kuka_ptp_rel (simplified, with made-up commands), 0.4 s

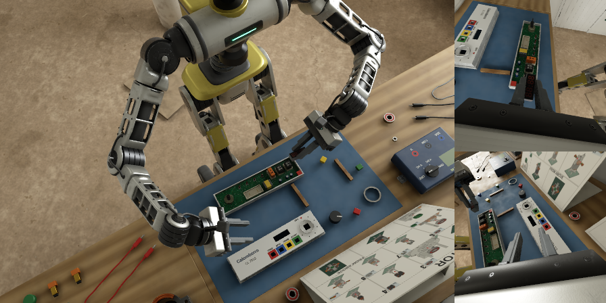R joints 36 47 -18 86 -85 82 -56, 515 -256 981, 26 72 -64, 94 -34 -1, 34. L joints 39 35 -49 110 -96 70 -44, 381 10 930, -6 -73 -68, -99 12 -4, 18. Torso joints 435. Base. Camera 767 -363 1958, -43 17 -89, 51 86 -9

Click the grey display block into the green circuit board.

L: PTP_REL {A1 3.91, A2 -14.11, A3 -5.81, A4 -6.23, A5 -11.72, A6 -1.08, A7 8.02}
L: GRIP(0.0)
